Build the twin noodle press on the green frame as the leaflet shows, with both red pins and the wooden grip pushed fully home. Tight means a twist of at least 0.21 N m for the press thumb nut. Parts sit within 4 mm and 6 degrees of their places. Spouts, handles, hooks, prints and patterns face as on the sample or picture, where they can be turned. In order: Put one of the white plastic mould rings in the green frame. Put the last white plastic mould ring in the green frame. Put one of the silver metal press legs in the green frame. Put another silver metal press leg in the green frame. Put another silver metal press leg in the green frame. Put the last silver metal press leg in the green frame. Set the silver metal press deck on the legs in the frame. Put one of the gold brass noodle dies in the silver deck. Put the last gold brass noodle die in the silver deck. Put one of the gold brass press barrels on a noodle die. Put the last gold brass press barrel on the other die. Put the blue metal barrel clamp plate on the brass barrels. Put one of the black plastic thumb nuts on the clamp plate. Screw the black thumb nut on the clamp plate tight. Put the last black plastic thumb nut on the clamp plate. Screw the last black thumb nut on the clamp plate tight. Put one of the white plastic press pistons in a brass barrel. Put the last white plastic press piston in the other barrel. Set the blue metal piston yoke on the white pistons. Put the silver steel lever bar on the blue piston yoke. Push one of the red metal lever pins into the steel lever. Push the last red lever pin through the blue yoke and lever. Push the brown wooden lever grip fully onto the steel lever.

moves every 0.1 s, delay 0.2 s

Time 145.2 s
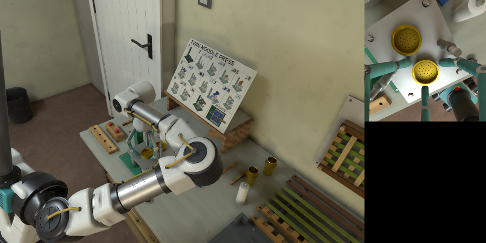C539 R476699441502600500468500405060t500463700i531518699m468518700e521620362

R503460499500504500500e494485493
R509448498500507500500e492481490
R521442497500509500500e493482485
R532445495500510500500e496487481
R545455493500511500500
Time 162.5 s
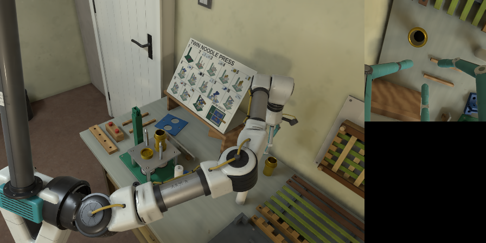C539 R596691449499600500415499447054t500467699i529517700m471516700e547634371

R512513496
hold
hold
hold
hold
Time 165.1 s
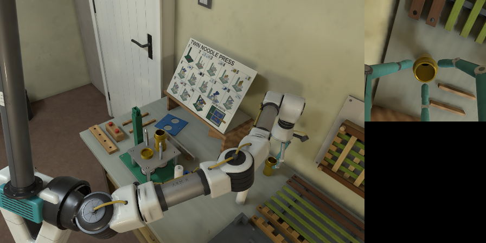C539 R609708446500600500415500448054t500467699i529517700m471516700e547641375

Rt500505500i495498500m505497500
Rt500505500i495498500m505497500
R498498498t500499500i496498500m505497500
Rt500505499i494496498m506496498
Rt500515496i483490494m518490494
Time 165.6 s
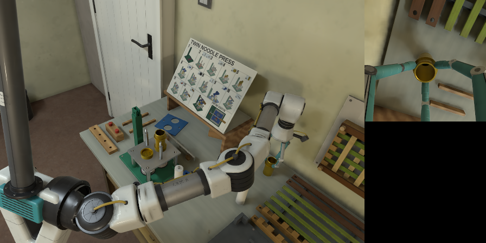C539 R609708446500600500415500448039t500473700i523513700m478513700e547641375

Rt500525492i472484489m528484488
Rt500526491i469482487m531482486
Rm531481486
Rt500524492m530480486
hold
hold
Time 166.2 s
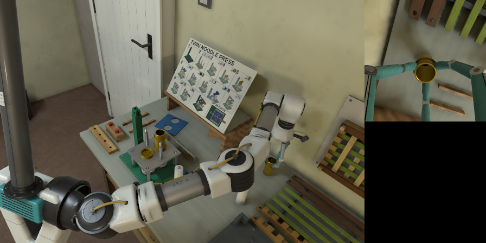C539 R609708446500600500415500448035t500476699i521512699m480513699e547641375

R496487499
R493476497500501500500
R478466493e501487484
R460461486500502500500e505486462
R445464480500503500500e508491450
R437469477500504500500e507499449
R433476477m529479486e505503453
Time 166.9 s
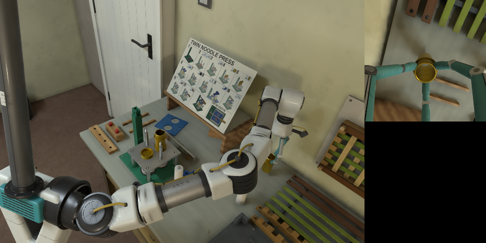C539 R601698443500600500414500449035t500476699i521512699m480513699e549637363

R432480477500503501500
R431482477500503501500
R431482477500504501500
R431482476
R431483477499503501500
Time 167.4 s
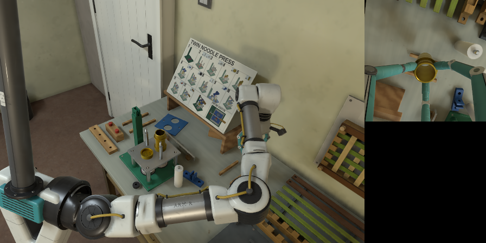C539 R574689433501600501412501453035t500476699i521513699m480513699e552639344

R431483476499503501500
R431482477499503501500e498501483
R432483477499503502500e498499486
R431482477499503502500e498497490
R431483477499503501500
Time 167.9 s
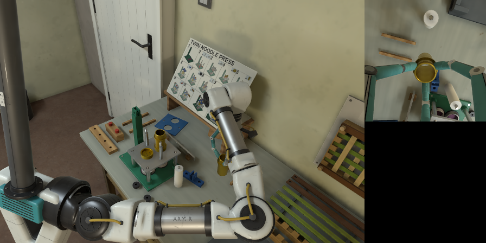C539 R550684424501600501410502457035t500476699i521513699m480513699e552642336

R431483477500503501500
R431482478500503501500
R431482481500503501500e499490507
R430482490499504501500
R430483502499504502500
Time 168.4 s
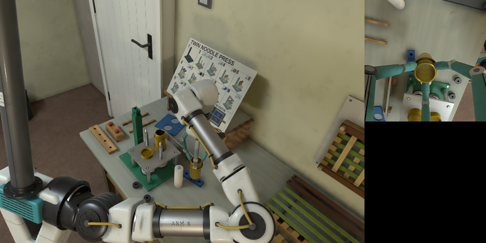C539 R519677412501600501408502461035t500476699i521513699m480513699e551638334

R433483518499504502500
R438484533499503502500
R447487547500503501500e484459556
R455490555500503501500e481464558
R461496559500504501500e480472558
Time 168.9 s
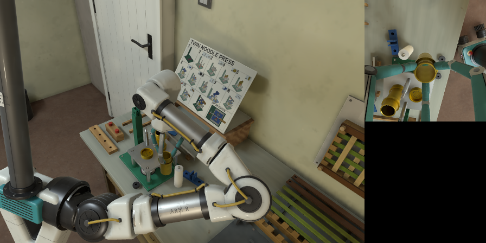C539 R495671415501600500406501466035t500476699i521513699m480513699e548626347

R465502557500504501500e480480555
R473511545t500523493m529478486e486491542
R482516529501502500500e493500527
R491513514e499504512
hold
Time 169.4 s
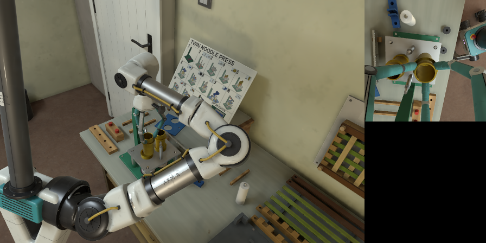C539 R477672438500600499404500471035t500476699i520512699m479512699e537613373

hold
hold
hold
hold
hold
R499498500
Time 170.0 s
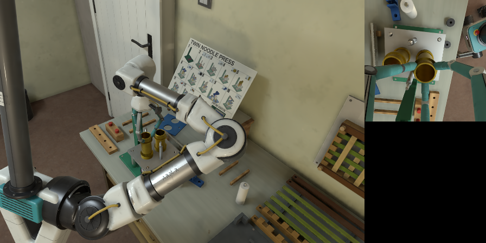C539 R476675441500600500404500471035t500476699i520512699m479512699e537613374

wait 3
R499502500
R499506500m531480486
R499508500
R498507500
R498506499
R498506499
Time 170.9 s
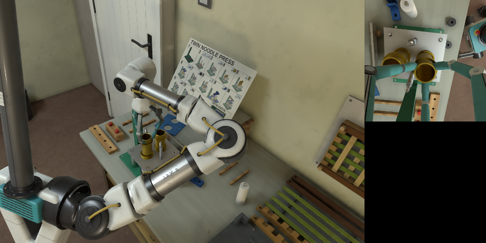C539 R476677441500600500404500471035t500476699i520512699m479512699e537614375

R499506499
R499506500
hold
R498501499
hold
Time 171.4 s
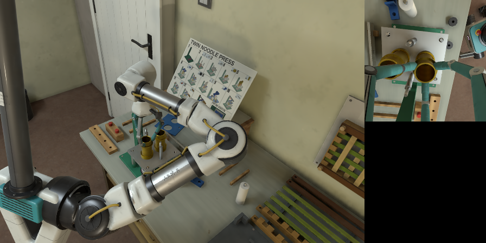C539 R476681441500600500404500471035t500476699i520512699m480512699e538616375

hold
hold
R498500499t500512497i485490495m516489494
Rt500501500i500500501m500500501
Rt500499500i501501500m499501500
Rt500499500i501501500m499501500
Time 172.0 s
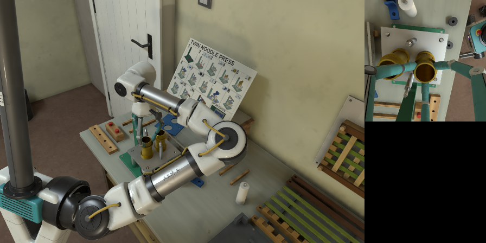C539 R476681441500600500404500471036t500475699i521512699m479512699e538616375

R499500500t500499499i501501499m499501499
Rt500498500i502501500m498501500
Rt500495500i504503500m495503500
Ri504502500
Rt500498500
Rm499500500
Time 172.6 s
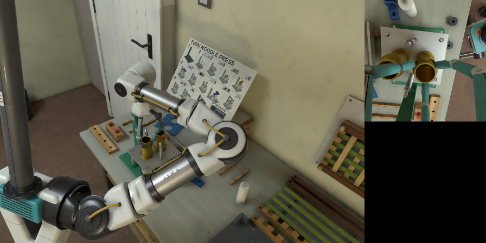C539 R476681441500600500404500471045t500470699i524514699m475515700e538616375

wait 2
R498491499
R498483499
R498477499e496491497
R499477500
R499483500
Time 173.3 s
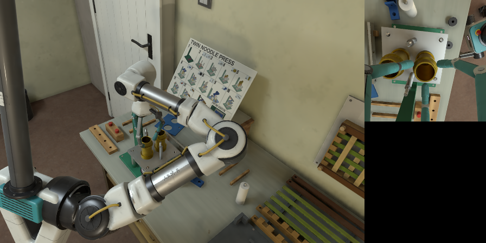C539 R476679441500600500404500471051t500468699i527516699m472516700e538616375

hold
hold
hold
hold
Rt500497501i503502501m497502501
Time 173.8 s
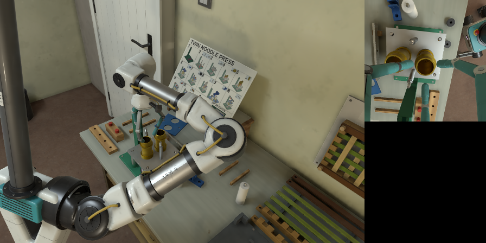C539 R476673441500600500404500471051t500468699i527516699m472516700e537613374

Rt500481504i517510504m484509504
Rt500464504i536521504m464521504
Rt500450500i546526499m454526499
Rt500462497i536521496m463521495
Rt500476496i519511496
Rm494504498
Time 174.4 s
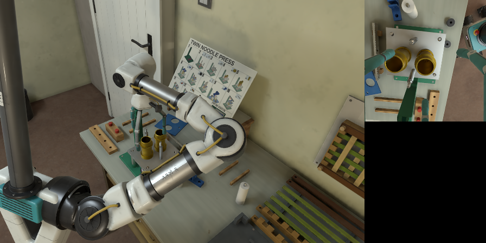C539 R476673441500600500404500471164t500413702i577544701m423544701e537613374

hold
hold
R504491500499502500500t500506500i496498500m505497500
R513484501499505499500t500512500i491495500m510494500
R530482503499508498500t500512500i491494500m510494500
R546486507499511497500t500511500i491495500m510494500
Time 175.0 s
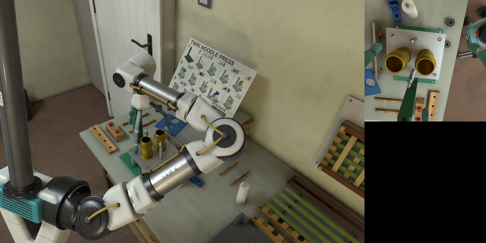C539 R476673441500600500404500472175t500406700i582547700m419547700e537613374

R555492517499513497500t500512500i491495500m510494500e507510495
R554496529498514497500t500511500i491495500m510494500e501505506
R541498544498514496500t500511500i491495500m510495500e492500525
R527499556499514495500t500512500i491495500m510494500e483495540
R512499564499513495500t500512500i491495500m510494500e476495551
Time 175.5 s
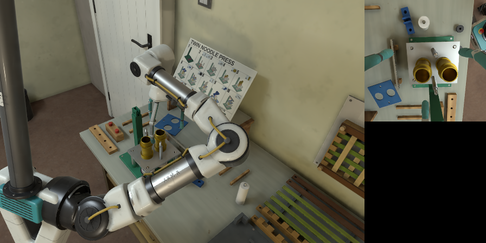C539 R496668449503600497401502489131t500429700i564537700m438535700e538614374

R502498568500512495500t500512500i491495500m510494500e469494557
R497499569500512496500t500512500i491495500m510494500e464496559
R494500569500511496500t500512500i491494500m510494500e459499560
R494503568500512496500t500512495i490494499m510494499e455504561
R494507567501512495500t500512483i490494499m510494488e451508561
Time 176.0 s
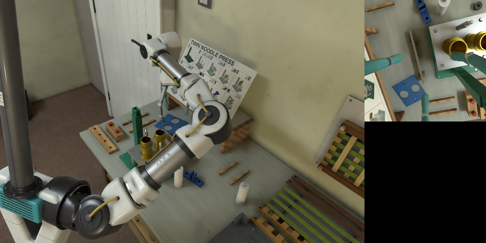C539 R500668473507600494400508506097t500448700i551529700m453527700e527612392

R494516565501514495500t500512473i490494491m510494478
R494525561501514495500t500511476i490494481m510494472
R494538552501515495500t500509487i490494471m509495481
R495549543501515494500t500503496i491495479m503499491
R496557531501515494500t500502499i497499489m502499498e471535533
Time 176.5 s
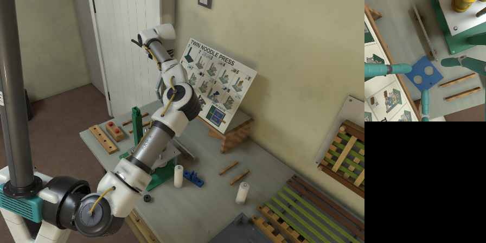C539 R498672501511599492404513524054t500469672i532518689m472516676e505615417

R497562521501514494500i497499498e483535522
R498565511501512495500i498499499e494532515
R498564505501511496500t500504498i494497498m504498498e500531510
R498554501501509497500t500501500i499499500m501500500
R498540499501507498500
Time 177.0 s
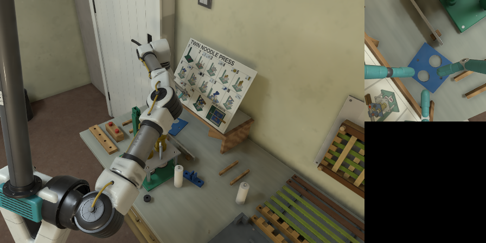C539 R496699514517598489413521545039t500474668i523513667m477513667e495631430

R499522499t500498501
R499510499
hold
hold
hold
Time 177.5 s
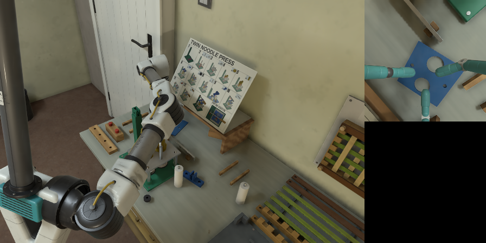C539 R496712515519598488417522551038t500475668i522513667m478513667e496636431

R499505499
R499512499
R499518499500499499500
R499521500
R501522501
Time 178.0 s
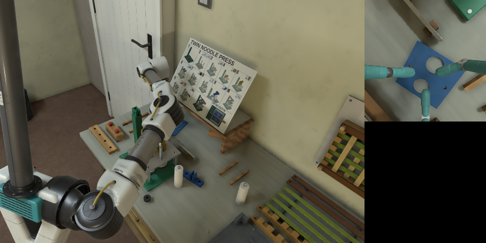C539 R496716515519598488417522551038t500475668i522513667m478513667e496638431

R503522503
R506521505e492517507
R508520506e489518508
R509519507e487519508
R509518507
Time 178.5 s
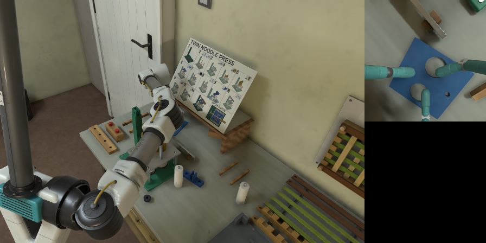C539 R498725516519597488417523551038t500475668i522513667m478513667e496642433

R506516505
R503512502
R501507500
hold
hold
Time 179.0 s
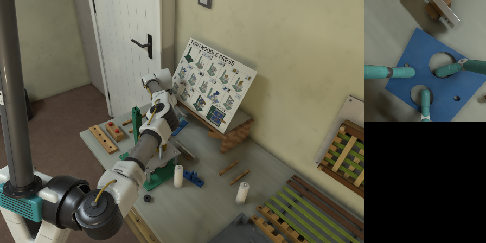C539 R501732519519597488417523551038t500475668i522513667m478513667e492648435

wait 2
Rt500506500i495497500m505497500
Rt500511500i490494500m509494500
Rt500508500i494496500m506496500
Rt500502498i497498498m503498498
Rt500503496i492497494m508496494
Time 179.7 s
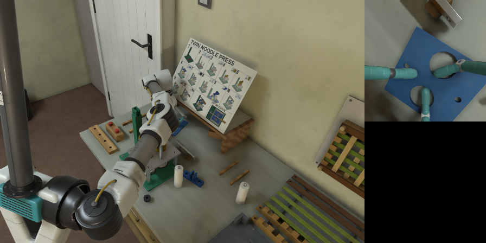C539 R501733519519597488417523551024t500483668i517509668m483509668e492649435

Rt500508494i487494491m513494491
Rt500508495i486494492m514494492
Rt500504498
hold
hold
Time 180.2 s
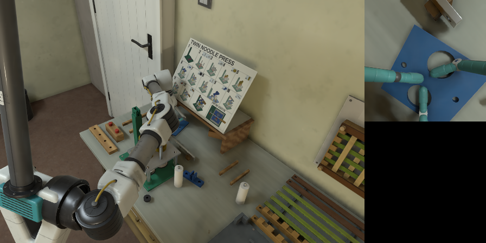C539 R501733519519597488417523551017t500491661i517505666m483505666e492649435

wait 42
R497496497
R493492494
R491488492
R491483492
R492481493
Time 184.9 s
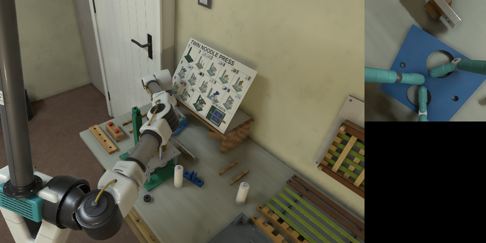C539 R500732518519597488417523551016t500492661i517504666m483505666e494647434

R494479495
R495479495
R495480496
R496484496
R497489497
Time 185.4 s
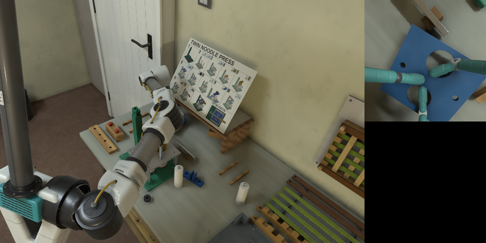C539 R498726516520597488417523551016t500492661i517504666m483505666e496643433

R498494498
hold
hold
hold
hold
